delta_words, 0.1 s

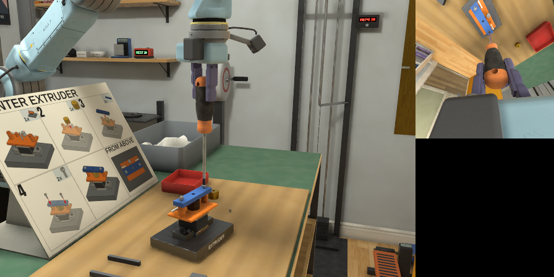R 3 81 681, 0 100 1, -58 0 81, 31. Base. Camera 361, 0 23 97, 100 0 0

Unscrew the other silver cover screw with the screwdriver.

R right 4 down 2 away 4 ccw 27 close 31 B500500500
